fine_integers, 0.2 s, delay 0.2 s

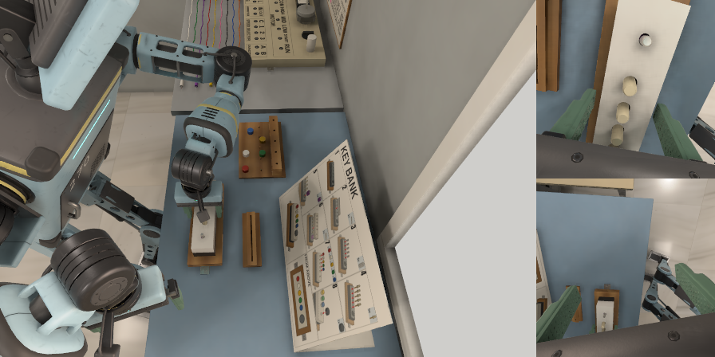R 395 -331 305, 0 -1 -100, -87 -50 0, 110. L 375 -12 69, 1 -1 -100, -97 -23 -1, 68. Base. Camera 609 -436 920, -9 55 -83, 98 19 2
39454,-33104,30490,27180,-15657,124,11000,37526,-1223,6888,-24642,19485,-144,6764,0,0,0

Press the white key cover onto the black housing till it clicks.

39416,-33130,30454,27178,-15656,116,11000,37498,-1222,8697,-24642,19484,-125,6764,2,6,0
